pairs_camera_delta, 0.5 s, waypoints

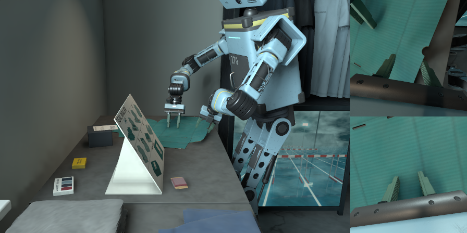R -10 52 1832, -9 99 -10, -98 -6 20, 43. L 150 61 1737, -34 73 59, 92 38 6, 60. Base. Camera 540, 1 -97 -26

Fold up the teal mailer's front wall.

R: position x=+2 y=+12 z=+3 rotation rx=+0.4 ry=+0.4 rz=-0.1 grip=+1 | L: position x=-55 y=-48 z=-2 rotation rx=-1.1 ry=+3.2 rz=-4.3 grip=-1 | base forward=+0 left=+0 turn_left=+0.0
